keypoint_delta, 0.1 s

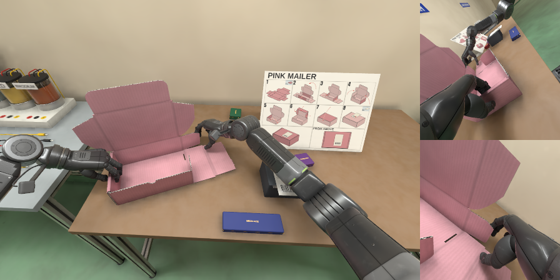R -30 504 524, -39 92 9, -53 -30 80, 47, tips 15 16 124, 24 78 125, 6 78 125, -10 40 66, -21 39 59. L -319 494 334, 19 98 8, -93 20 -31, 3, tips 15 -43 123, 25 -61 125, 5 -62 124, -10 -44 58, -22 -41 51. Base. Head 0 42. Camera 544, 0 69 72, 100 0 0

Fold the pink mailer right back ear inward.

R497493462521507504515507511t500500500i501500500m500500500r500500500l500500499 L501512501502500496494502493t505468481i496518492m500516492r500501499l500500500
